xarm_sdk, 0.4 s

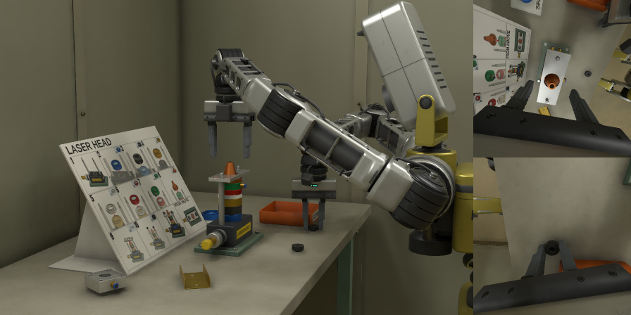R 335 -183 16, 0 0 -100, 97 26 0, 26. L 491 12 223, -1 0 -100, -100 2 1, 71. Base. Camera -50 1498 441, 33 -93 -14, -94 -33 0
right.set_servo_cartesian([335.4, -183.2, 15.7, -179.9, -0.2, 105.0])
right.set_gripper_position(205)
left.set_servo_cartesian([491.3, 11.5, 222.6, 179.7, -0.1, -90.9])
left.set_gripper_position(549)
base.move(0.0, 0.0, 0.0)

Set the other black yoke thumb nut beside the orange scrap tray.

right.set_gripper_position(328)
left.set_servo_cartesian([491.5, 10.5, 218.6, 180.2, 0.1, -90.9])
